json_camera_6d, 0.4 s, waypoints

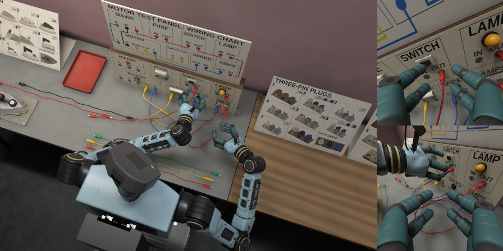R 124 18 1593, -57 -60 55, 81 -54 25, 23, tips 18 -19 131, 19 19 131, -19 19 131, -19 -19 131. L 23 -128 1646, 24 -75 62, 85 47 23, 40, tips 19 26 131, 19 -31 132, -19 -25 131, -19 26 131. Base. Camera 1682, 2 -39 -92
{"right": {"position": [0.124, 0.018, 1.593], "rotation": [-0.144, -0.592, -0.793, 0.806, -0.535, 0.253], "gripper": 0.023, "thumb": [0.018, -0.019, 0.131], "index": [0.019, 0.019, 0.131], "middle": [-0.019, 0.019, 0.131], "ring": [-0.019, -0.019, 0.131]}, "left": {"position": [0.023, -0.128, 1.646], "rotation": [0.463, -0.472, -0.750, 0.853, 0.466, 0.233], "gripper": 0.040, "thumb": [0.019, 0.026, 0.131], "index": [0.019, -0.031, 0.132], "middle": [-0.019, -0.025, 0.131], "ring": [-0.019, 0.026, 0.131]}, "base": [0.000, 0.000, 0.000]}

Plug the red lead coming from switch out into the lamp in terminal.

{"right": {"position": [0.123, 0.018, 1.593], "rotation": [-0.145, -0.593, -0.792, 0.806, -0.535, 0.252], "gripper": 0.023, "thumb": [0.018, -0.020, 0.131], "index": [0.019, 0.019, 0.131], "middle": [-0.019, 0.019, 0.131], "ring": [-0.019, -0.020, 0.131]}, "left": {"position": [-0.046, -0.123, 1.581], "rotation": [0.357, -0.425, -0.832, 0.649, 0.753, -0.106], "gripper": 0.036, "thumb": [0.019, 0.026, 0.131], "index": [0.019, -0.027, 0.131], "middle": [-0.019, -0.026, 0.131], "ring": [-0.019, 0.026, 0.131]}, "base": [0.000, 0.000, 0.000]}
